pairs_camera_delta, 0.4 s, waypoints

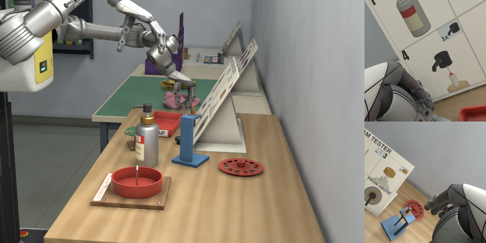R -125 -220 1479, -3 96 29, 100 4 -2, 104, tips 9 -10 133, 25 112 135, 7 113 135, -11 113 131. L 7 -70 2038, -3 96 29, -98 4 -21, 10, tips 16 -35 134, 25 -62 136, 6 -61 135, -11 -56 132. Base. Camera 577, 3 -96 -29

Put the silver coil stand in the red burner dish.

R: position x=+0 y=+0 z=+0 rotation rx=-0.1 ry=+0.3 rz=+0.2 | L: position x=+3 y=-96 z=-29 rotation rx=+0.2 ry=+0.7 rz=+0.2 grip=-10 thumb thumb_x=+0 thumb_y=-11 thumb_z=-3 index index_x=-1 index_y=+6 index_z=-2 middle middle_x=+0 middle_y=+1 middle_z=+0 ring ring_x=+0 ring_y=+0 ring_z=+0 | base forward=+0 left=+0 turn_left=+0.0
